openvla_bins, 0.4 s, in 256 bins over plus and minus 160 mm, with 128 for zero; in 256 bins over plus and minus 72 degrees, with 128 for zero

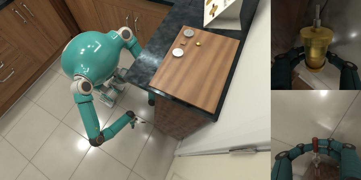R -16 296 1255, 11 44 89, 2 -90 44, 8, tips 0 -14 128, 12 11 129, -12 11 130. L 262 132 1441, 48 10 87, -86 22 45, 48, tips 0 32 145, 12 -33 146, -12 -33 146. Base. Camera 1407, -11 -44 -89

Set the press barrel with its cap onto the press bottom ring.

128 128 128 128 128 128 0 128 128 128 128 128 128 128 128 128 114 117 126 127 127 130 68 128 128 128 128 128 128 128 128 128 128 128 128
